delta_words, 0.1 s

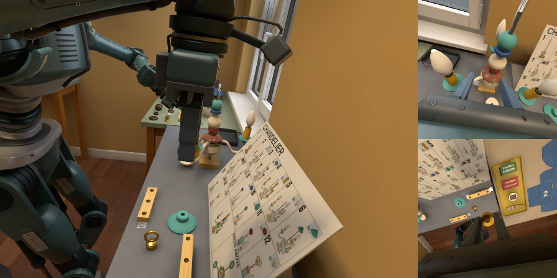R -10 138 270, -1 100 0, -6 0 -100, 29. L -26 276 816, 83 55 2, 1 1 -100, 56. Base. Camera 483, 5 42 91, 99 -12 0

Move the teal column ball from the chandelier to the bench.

R right 0 close 29 L right 28 up 34 near 17 tipaway 0 B500500500
